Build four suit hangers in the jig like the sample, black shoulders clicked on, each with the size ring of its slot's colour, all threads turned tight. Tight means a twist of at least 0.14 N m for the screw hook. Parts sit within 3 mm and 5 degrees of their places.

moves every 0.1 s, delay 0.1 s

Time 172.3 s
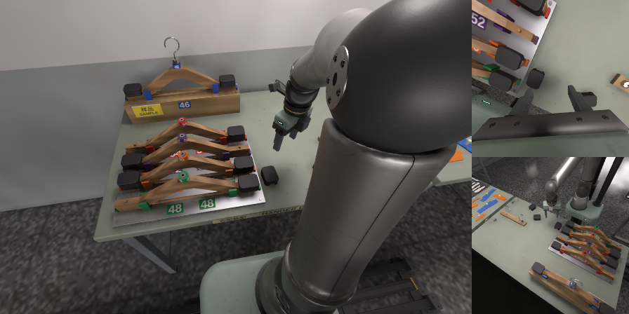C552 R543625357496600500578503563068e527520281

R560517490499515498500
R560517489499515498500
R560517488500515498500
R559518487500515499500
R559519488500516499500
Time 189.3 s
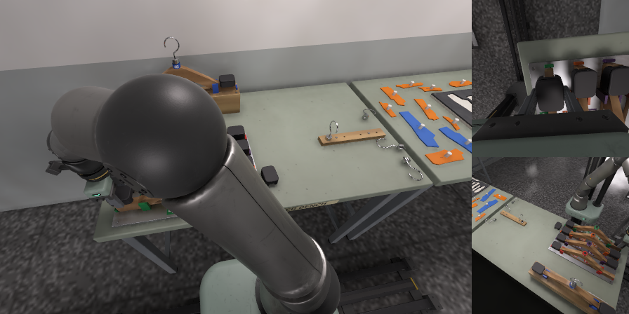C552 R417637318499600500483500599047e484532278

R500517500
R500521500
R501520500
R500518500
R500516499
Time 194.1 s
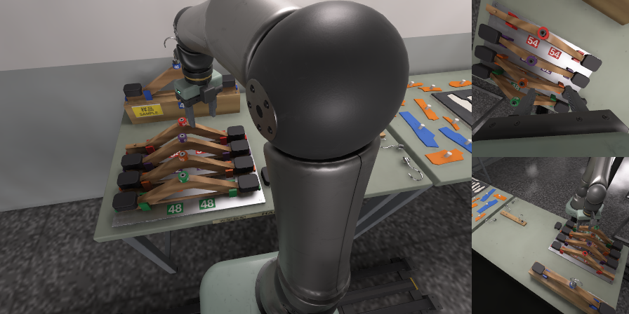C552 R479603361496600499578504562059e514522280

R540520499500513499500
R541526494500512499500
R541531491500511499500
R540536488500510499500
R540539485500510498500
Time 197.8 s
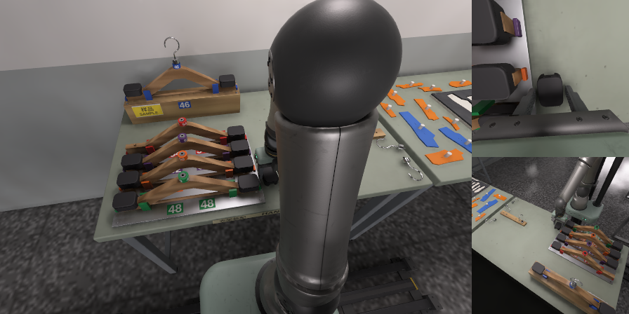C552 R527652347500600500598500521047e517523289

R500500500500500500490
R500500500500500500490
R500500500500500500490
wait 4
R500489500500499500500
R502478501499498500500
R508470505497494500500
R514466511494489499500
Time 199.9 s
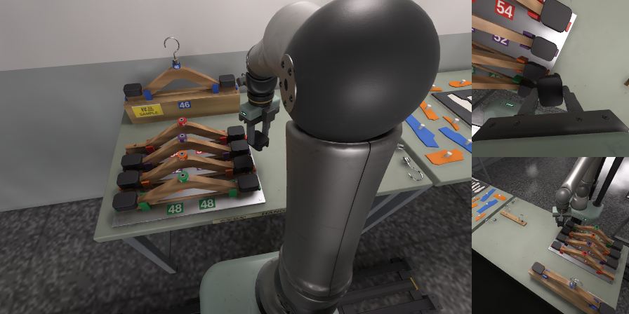C552 R509617359503599489577505564047e518522284

R441480508503491502500
R441481508503491502500
R442483509502491502500
R443485508502490502500
R444490507502489501500
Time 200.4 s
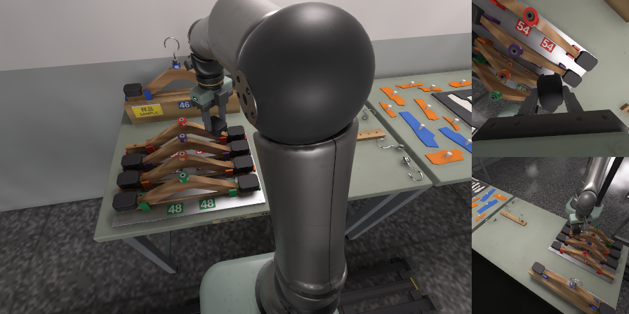C552 R477607364501600494564504577047e507525287

R445494507503488501500
R446500508502487501500
R448504508502486501500
R450509507502485501500
R451513506501484501500e471520514
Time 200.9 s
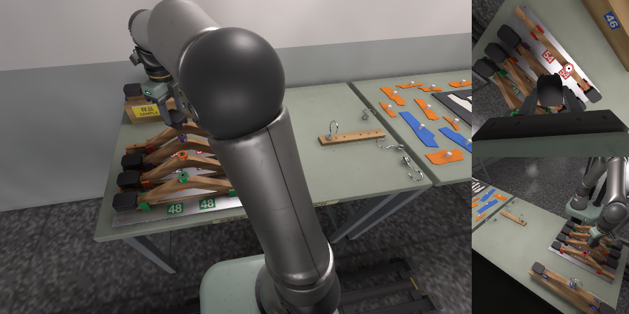C552 R447606368501600498543501590047e493533295

R452518507501483501500e470523515
R453523507501482501500e472525516
R455528506501481501500
R457533506500480501500
R461536506500481500500
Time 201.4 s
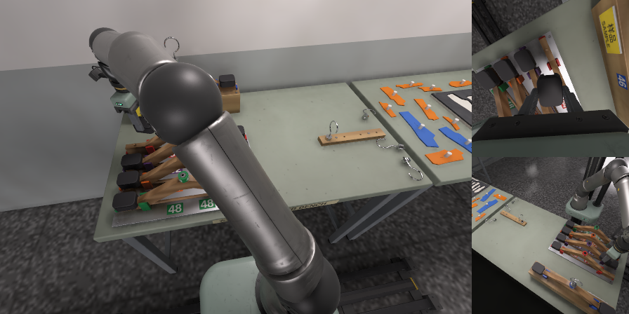C552 R421618371500600500510500599047e477547304

R466535505500482500500
R474528503500486501500
R484519503500491501500
R493509501501495501500
hold
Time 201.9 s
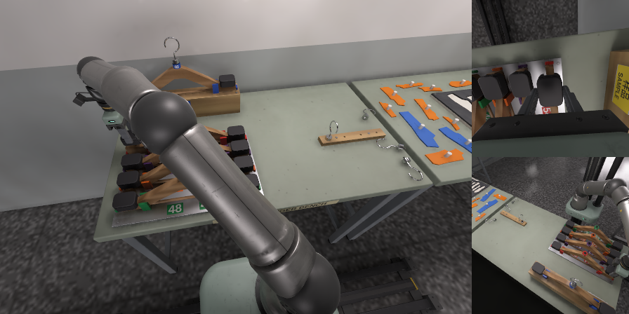C552 R407633373500600499484501599047e470559310

R500499500500500500500
hold
hold
R500507499
R500516499
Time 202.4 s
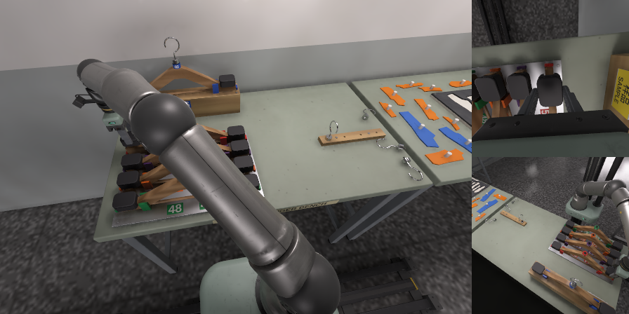C552 R407633373500600500483500599047e469559310

R500521500
R500520500
R500518500
R500516500
R500514500
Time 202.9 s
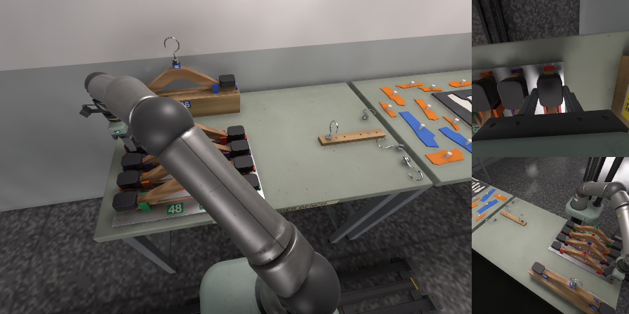C552 R407642374500600500483500599047e468561311

hold
hold
R500508500
R500502500
R500497500
R500492500
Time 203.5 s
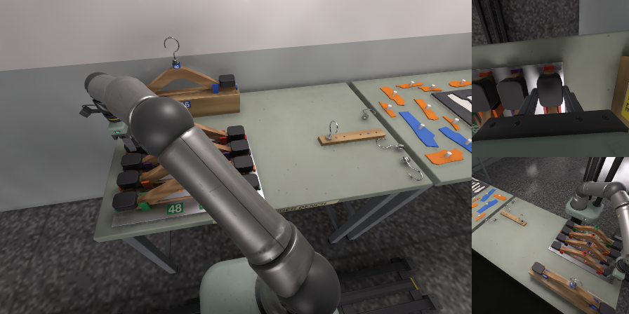C552 R407642373500600500483500599047e469561311

R501492500
R501495500
hold
hold
hold
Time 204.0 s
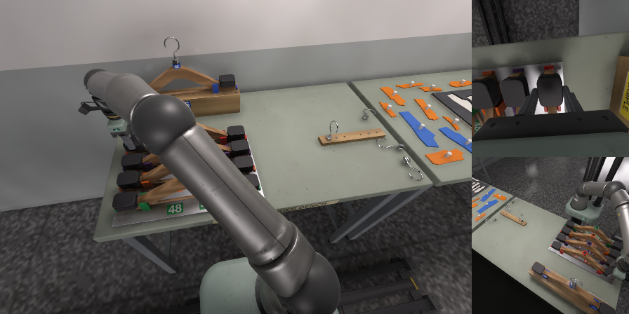C552 R407640373499600499483500599047e469560311

R501504500
R501507500
R500506500
hold
hold
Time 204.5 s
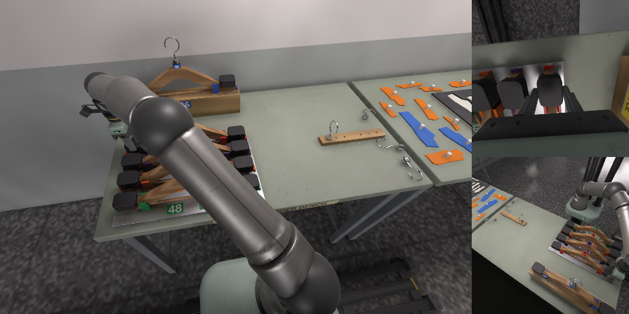C552 R407642373501600500484500599047e468561311

hold
R500500500500500501512
hold
hold
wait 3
R500489500
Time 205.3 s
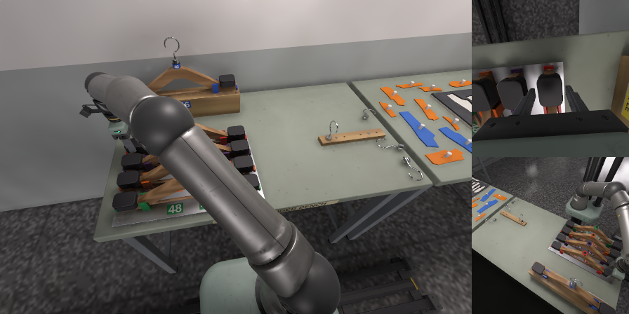C552 R407642373500600500483500599059e469561311

R502478500
R509470502500502501500
R517468505500505501483e511482494
R530467508500509501500
R540468510499511502500
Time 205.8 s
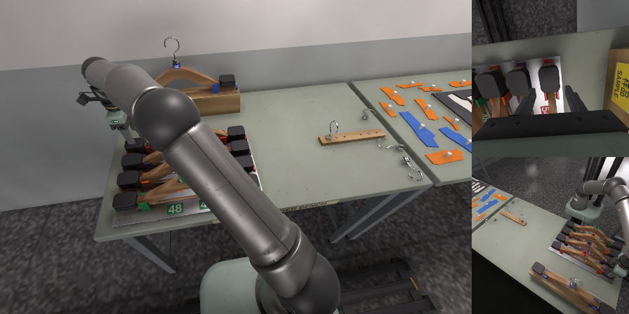C552 R412629375499600500489500599042e474553308

R547467513499513503500
R550466513499514502500
R550467512498514502500
R551470511498513502500
R553475509499512502500
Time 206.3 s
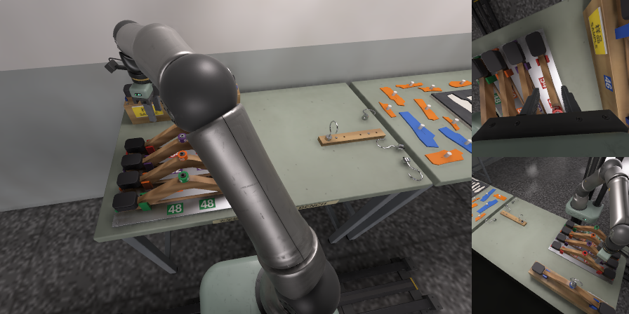C552 R439611381494600499514502599042e491539306

R554480507500512501500
R554485505500511501500e523484487
R555490502500510501500
R557496499500510500500
R559501498501509500500
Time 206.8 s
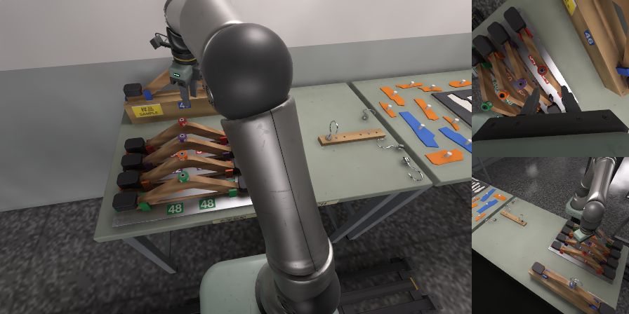C552 R469602384491600500534503594042e505530299

R558506496501508500500
R559510494501508500500
R561513493502508499500
R561514492502507499500
R561514491502507500500
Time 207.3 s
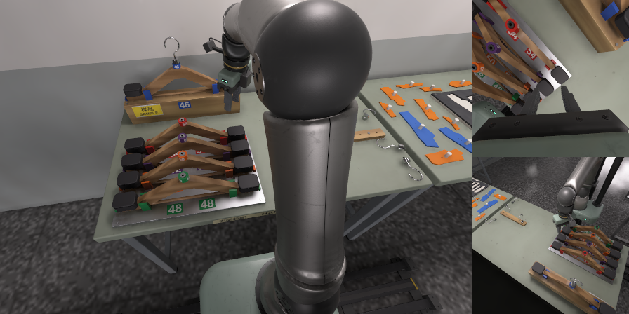C552 R502607381491600505549500587042e518524291

R561515492502507500500
R561514492502507499500
R561514492501507499500
R561514492502507500500
R561515492502507500500e508501504
